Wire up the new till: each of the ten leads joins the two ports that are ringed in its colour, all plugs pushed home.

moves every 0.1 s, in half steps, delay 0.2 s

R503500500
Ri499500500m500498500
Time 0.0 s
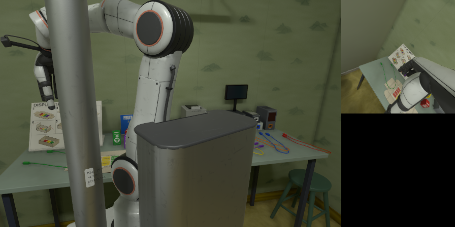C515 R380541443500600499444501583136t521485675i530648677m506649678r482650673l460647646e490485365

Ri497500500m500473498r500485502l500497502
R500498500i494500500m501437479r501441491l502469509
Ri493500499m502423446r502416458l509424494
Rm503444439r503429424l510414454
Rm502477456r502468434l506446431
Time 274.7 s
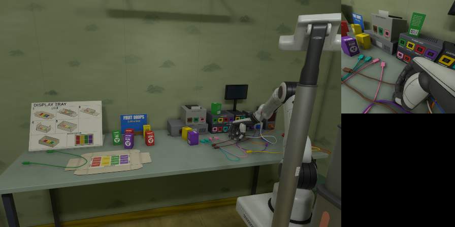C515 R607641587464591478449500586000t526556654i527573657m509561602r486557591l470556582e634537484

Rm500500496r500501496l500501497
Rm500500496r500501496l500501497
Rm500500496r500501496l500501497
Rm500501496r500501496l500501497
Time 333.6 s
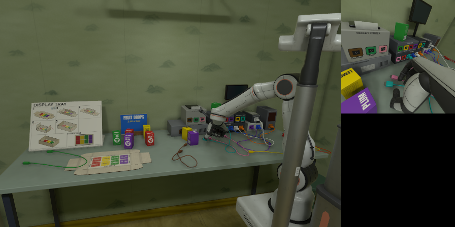C515 R562632576471591530564495576016t525541655i524593657m509562605r486557594l470555585e614525454

R481508532500476500500
R480510530502474499500
R482514529503478500500
R486520521501484502500
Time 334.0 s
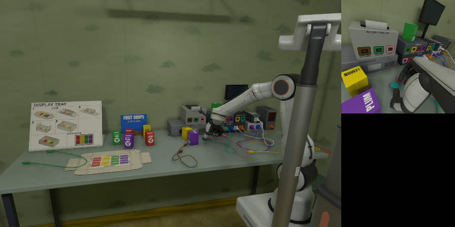C515 R558633581467591525552495585016t525541655i524593657m509562605r486557594l470555585e613526457

R493524510501490502500
R500520503
R502510499
hold
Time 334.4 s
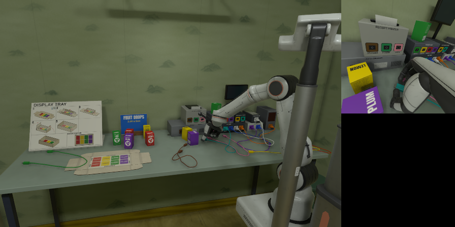C515 R555638584465591522543495590016t525541655i524593657m509562605r486557594l470555585e611527462

hold
hold
R502500499t500506500i501495500
hold
Ri501495500
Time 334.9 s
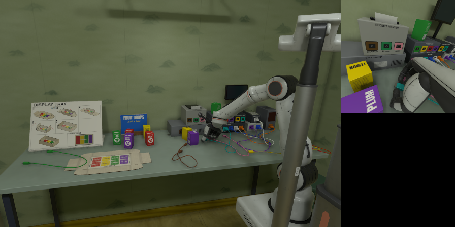C515 R555639584464591522543495590016t525541655i524593657m509562605r486557594l470555585e611528463

Ri500495500
Ri500495500
Rt500502500i500495500
Rt500503499i500499499
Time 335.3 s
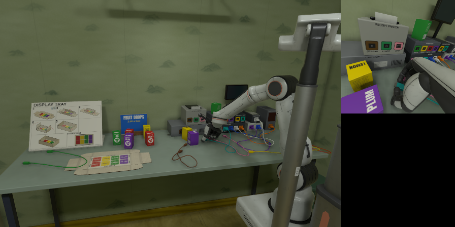C515 R555640584464591522543495590007t525547655i525586657m509562605r486557594l470555585e611528463

Rt500501499i500498499l500500499
Rt500502498i500496498m500500497r500500497l500501497
Rt500504497i501493497m500499495r500500496l501501496
Ri501494497r500500496l501501496
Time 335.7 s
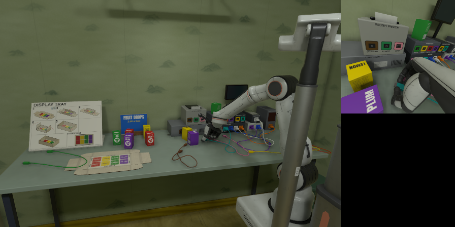C515 R555640584464591522543495590005t525547655i525585657m509562605r486557594l470555585e611528463

Rt501506498i501494498m500500495r500500496l501501496
Rm500500496r500500496l501501496
Rm500500496r500500496
R499498498m500500496r500501496l500501497
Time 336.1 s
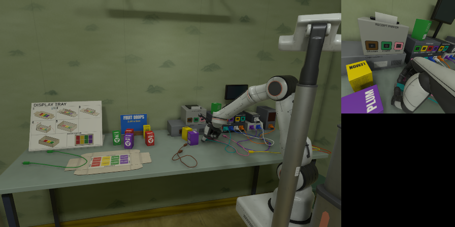C515 R555640584464591522543495590004t524547654i526583656m509562599r486557588l470557579e611528463

R494498499m500500496r499501496l500501497
R486496498m500500496r499501496l500501497
R479496499m500501496r499501496l500501497
R479498499
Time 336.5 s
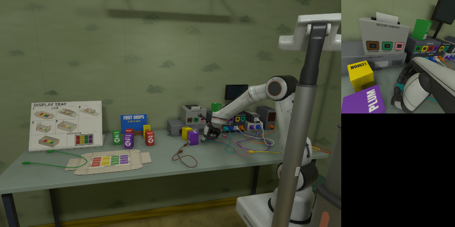C515 R554640584464591522543495590004t524547655i526583657m509562594r486558583l470558575e610528463

R482498499
R489498498m500501498r500502499l500501499
R497502500
hold
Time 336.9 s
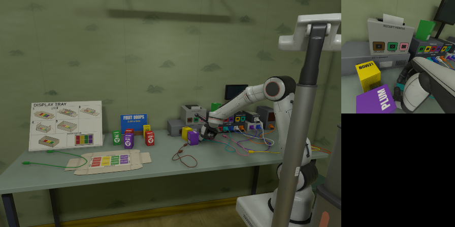C515 R549639584465591522543495590005t525547655i526583657m509563590r486559580l469559573e609528464

hold
R503504498498502501500t501505498i501496498
R503506498t500502499i500499499
Rt500499500i500501500
